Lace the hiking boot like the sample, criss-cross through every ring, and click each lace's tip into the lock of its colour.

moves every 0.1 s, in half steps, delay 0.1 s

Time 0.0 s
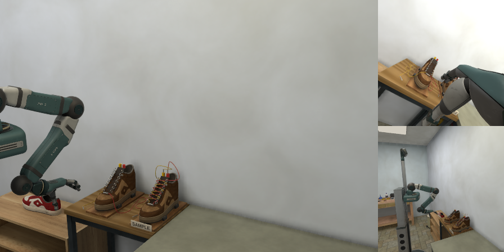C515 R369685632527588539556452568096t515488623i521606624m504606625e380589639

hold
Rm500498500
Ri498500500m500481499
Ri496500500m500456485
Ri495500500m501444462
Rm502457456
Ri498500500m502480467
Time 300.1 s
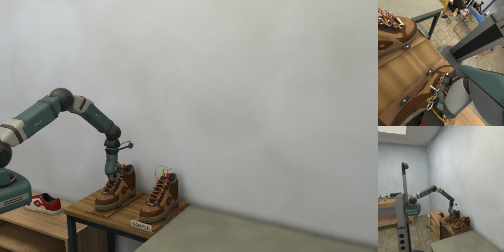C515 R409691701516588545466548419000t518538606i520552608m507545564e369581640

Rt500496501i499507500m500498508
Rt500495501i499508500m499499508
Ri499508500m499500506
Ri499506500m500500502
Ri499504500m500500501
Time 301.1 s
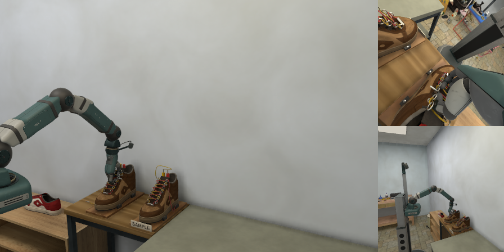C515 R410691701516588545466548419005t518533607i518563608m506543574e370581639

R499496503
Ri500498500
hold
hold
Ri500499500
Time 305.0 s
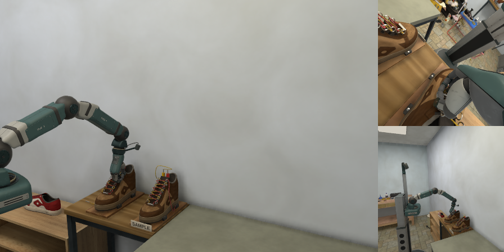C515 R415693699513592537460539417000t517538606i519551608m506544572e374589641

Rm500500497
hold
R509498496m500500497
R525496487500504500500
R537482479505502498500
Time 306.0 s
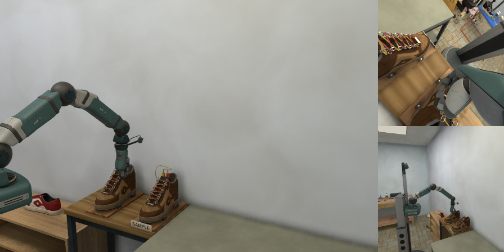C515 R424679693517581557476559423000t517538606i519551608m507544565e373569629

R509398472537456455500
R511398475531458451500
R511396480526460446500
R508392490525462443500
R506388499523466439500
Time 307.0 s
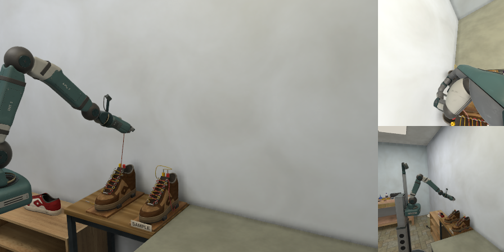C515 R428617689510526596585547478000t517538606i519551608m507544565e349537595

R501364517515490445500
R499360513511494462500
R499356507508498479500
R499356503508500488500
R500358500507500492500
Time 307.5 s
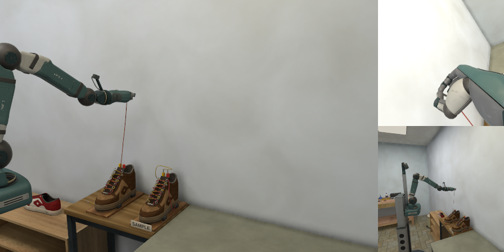C515 R428580693509512599599509490000t517538606i519551608m507544565e341533586

R501356502506500495500
R500366500505500498500
R500386500504500498500
R500408500503500497500
R500424500
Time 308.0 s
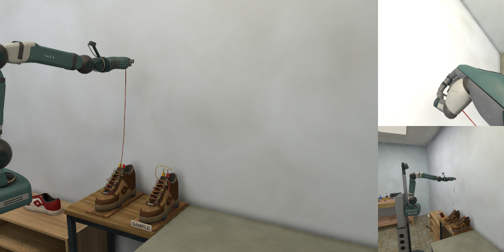C515 R428544693510507599599505490000t517538606i519551608m507544565e334532579

R500446500
R500474500
hold
hold
hold
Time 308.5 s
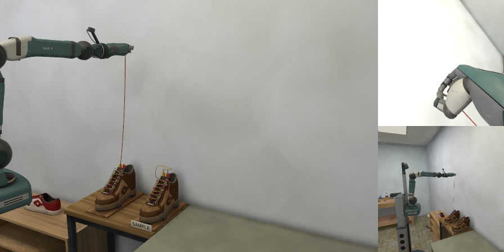C515 R428532693510506599599504490000t517538606i519551608m507544565e334532579

hold
hold
hold
hold
R507558510499500503500
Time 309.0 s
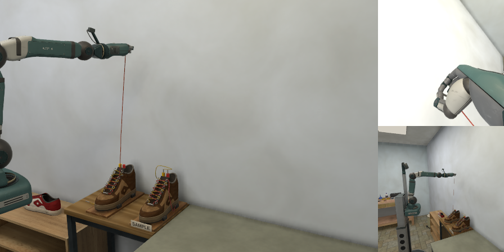C515 R428532693510506599599504490000t517538606i519551608m507544565e334532579

R511616519497500503500
R516640526497498503500
R513638525497498503500
R512638521495498502500
R510638517491498500500
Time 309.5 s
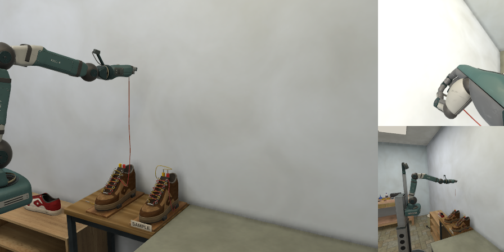C515 R430559698509508599599506491000t517538606i519551608m507544565e340533585

R509638511486498498500
R507638506481498497500
R504636500476498495500
R504636498473496494500
R504636498473496494500
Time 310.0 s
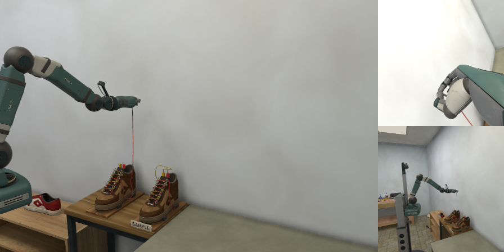C515 R432597700507522597600502492000t517538606i519551608m507544565e351538597

R504636498473496494500
R502636499472494495500
R501636497468492492500
R499630494459486488500
R495624489449480484500
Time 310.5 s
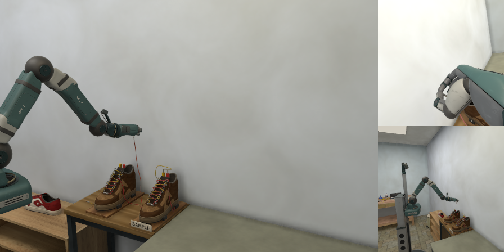C515 R433635700504546588600495498000t517538606i519551608m507544565e363548610

R492612486442474482500
R489602485440470483500
R490598487440466483500
R490600487442462484500
R488602483445460485500
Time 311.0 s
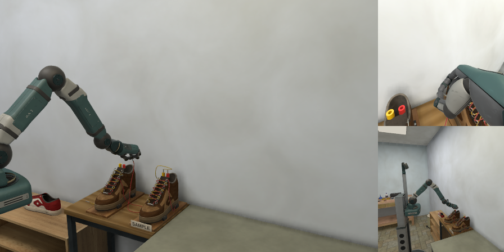C515 R430667695497584554595485528000t517538606i519551608m507544565e371557618

R485604476448458486500
R480602465458464490500
R474598452468472492500
R472590442478480495500
R469582435485488496500
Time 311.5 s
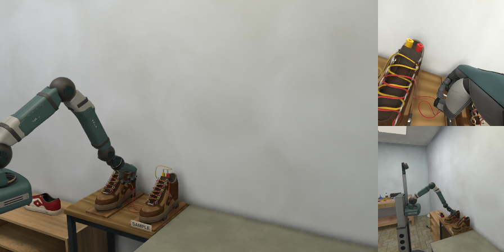C515 R425695686496599513578495562000t517538606i519551608m507544565e377569625

R468580433489492496500
R468580433491492495500
R473576440492494497500
R478570451493496499500
R488554473
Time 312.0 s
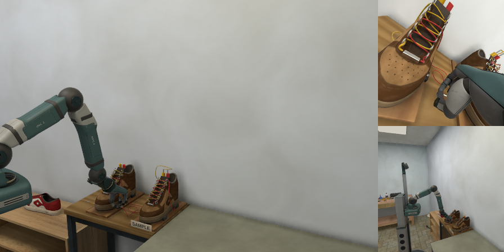C515 R417717668500600502572499570000t517538606i519551608m507544565e383580628

R496536491
R501518497
hold
hold
hold
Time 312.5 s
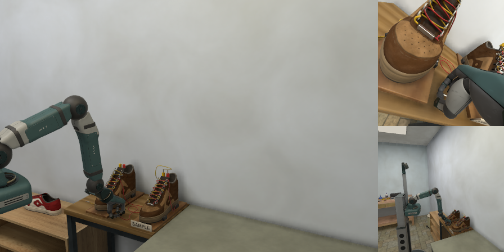C515 R416726664500600500571500570000t517538606i519551608m507544565e386587630

Rt501503499i501497498
Rt500501500i500499500
Rt500499500i500501500
Rt500497500i499503500
Rt500494501i499505500
Rt500493500i499509500m500499504
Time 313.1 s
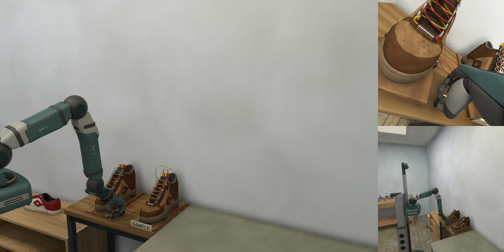C515 R416726664500600500571500570000t517537607i519552608m507544565e386587630

Rt500498500m500499505
Rm500500504
Ri500501500m500500506
hold
Rm500500502
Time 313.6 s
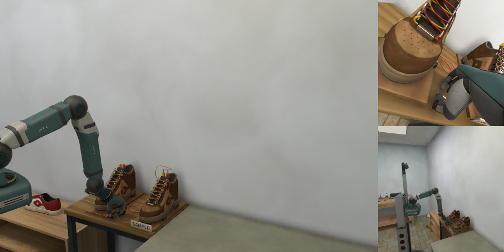C515 R416726664500600500571500570004t517533607i518561608m507543570e386587630

R506500495m500500502
R511498491500502500500
R514500487500504500500
R513500485500504500500
R513502485500504500500
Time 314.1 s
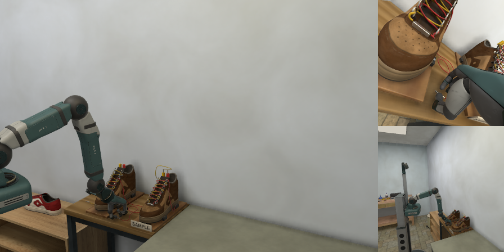C515 R418726663500600500572500569004t517533607i518561608m507543574e387586628

R514502487500504500500
hold
hold
hold
hold
hold
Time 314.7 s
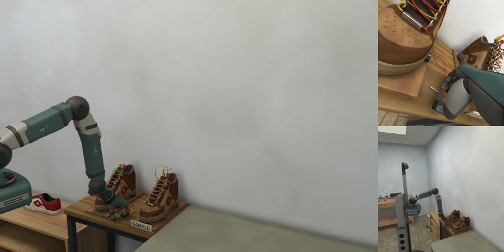C515 R420726660500600500574500567003t517533607i518561607m507543574e389587627

Ri500500499
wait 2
R502500499t500504500i500496501
Ri500496501
Ri500495500
R499502498t500502500i501495500
Rt500502500i501495500
Ri500495500
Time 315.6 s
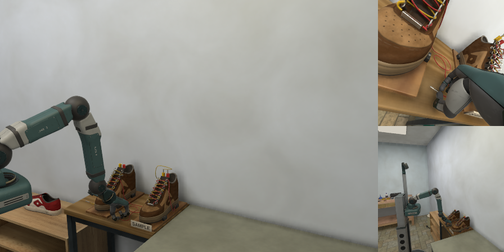C515 R420726660500600500574500567000t517537607i519556608m507543574e389587627

Rt500503500i500497500
Rt500500499i500499499
Rt501503498i501497498m500501498
Rt501504497i501496497m500500497
Rm500500497
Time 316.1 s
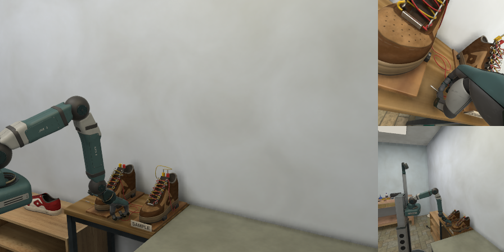C515 R420726660500600500574500567000t518538606i519553608m507543574e389587627

Rm500500497
Rm500500497
Rm500500497
hold
Ri501496498m500500497
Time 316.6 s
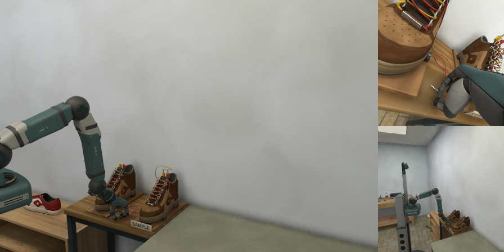C515 R420726660500600500574500567000t518539606i519553608m507543569e389587627

hold
hold
Rm500501498
hold
hold
hold
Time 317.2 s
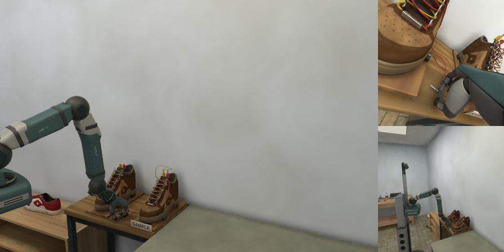C515 R420726660500600500574500567000t518539606i520553608m507545565e389587627

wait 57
R502462504503500497500
R502422514506498495500
R507404541510494489500
R511406568514490483500
R514408586520488480500
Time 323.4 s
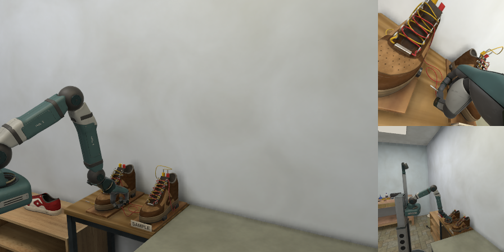C515 R421710666507600506572491569000t518539606i520553608m507545565e384577625

R514408590521488479500
R514408590521490479500
R509412588521490479500
R482436581521486479500
R453464567522484481500
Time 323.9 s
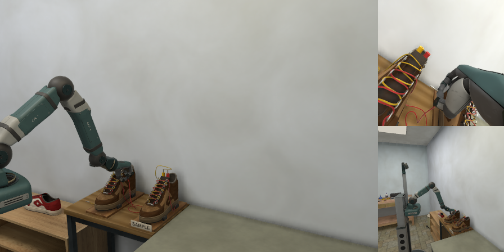C515 R425686691524594526560465572000t518539606i520553608m507545565e375567625

R435492551518484485500
R435508540511486491500
R459518536507490497500
R485522529
R498516516500498500500
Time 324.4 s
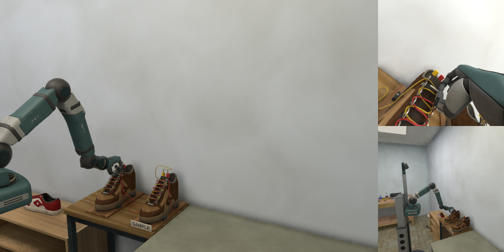C515 R413685703528587539548452573000t518539606i520553608m507545565e369570632

R498506505
hold
hold
hold
hold
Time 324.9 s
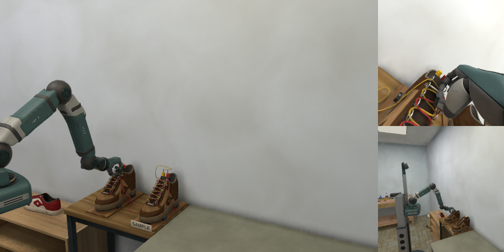C515 R412687705528588539547452574000t518539606i520553608m507545565e370572634

R500500500
hold
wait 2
R493500503500498500500
R485502505
R482504508500496500500
